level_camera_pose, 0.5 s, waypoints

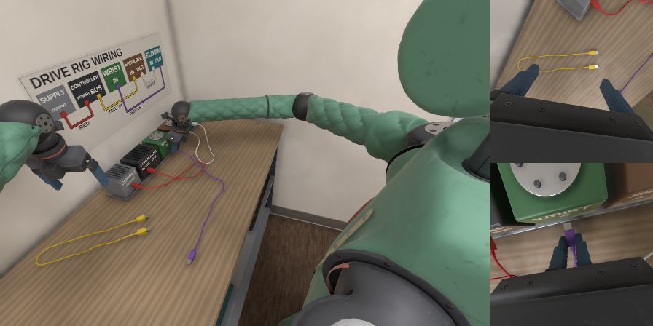R -318 618 851, -34 93 11, 30 0 95, 15. L -440 433 439, -1 98 17, 100 0 9, 110. Base. Camera 1485, 0 64 77, 100 0 0
R421655463466593511530500595015 L390608360499598517600500509110 B500500500

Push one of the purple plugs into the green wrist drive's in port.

R418654464466593511530500595000
